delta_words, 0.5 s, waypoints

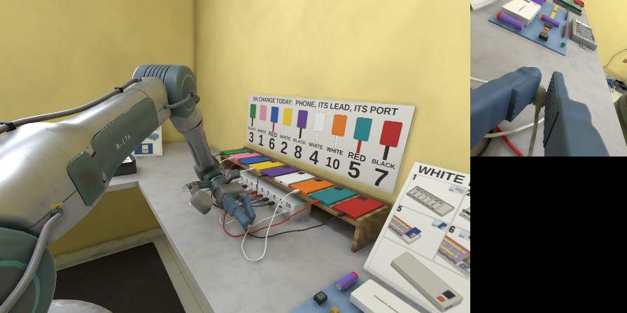R 45 352 561, 53 30 -79, -81 -12 -58, 10. Base. Camera 426, 1 28 96, 100 -4 0

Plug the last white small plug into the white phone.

R right 24 up 22 away 93 tipnear 1 ccw 33 close 2
